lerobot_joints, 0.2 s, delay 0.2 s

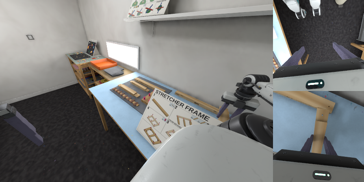R joints 106 139 -95 87 -102 95 31, 8 -710 891, 0 0 -100, -99 -12 0, 45. L joints 111 31 -88 99 -70 100 -110, 426 113 1087, 0 0 -100, 0 100 0, 128. Torso joints 366. Base. Head -45 35. Camera 132 -62 1353, 58 -58 -57, -71 -71 0
{"right_j1.pos": 105.7, "right_j2.pos": 138.7, "right_j3.pos": -95.1, "right_j4.pos": 86.8, "right_j5.pos": -102.3, "right_j6.pos": 94.5, "right_j7.pos": 31.0, "right_grip.pos": 35, "left_j1.pos": 110.6, "left_j2.pos": 31.0, "left_j3.pos": -87.6, "left_j4.pos": 99.1, "left_j5.pos": -70.3, "left_j6.pos": 99.7, "left_j7.pos": -109.8, "left_grip.pos": 100, "t1.pos": 366.3, "forward.pos": 0.0, "left.pos": 0.0, "turn_left.pos": 0.0, "pan.pos": -44.9, "tilt.pos": 35.0}

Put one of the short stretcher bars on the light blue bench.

{"right_j1.pos": 106.4, "right_j2.pos": 139.3, "right_j3.pos": -96.5, "right_j4.pos": 87.3, "right_j5.pos": -102.9, "right_j6.pos": 93.7, "right_j7.pos": 41.3, "right_grip.pos": 27, "left_j1.pos": 110.6, "left_j2.pos": 31.1, "left_j3.pos": -87.6, "left_j4.pos": 99.2, "left_j5.pos": -70.3, "left_j6.pos": 99.7, "left_j7.pos": -109.8, "left_grip.pos": 100, "t1.pos": 366.4, "forward.pos": -0.1, "left.pos": 0.0, "turn_left.pos": 0.0, "pan.pos": -44.9, "tilt.pos": 35.0}
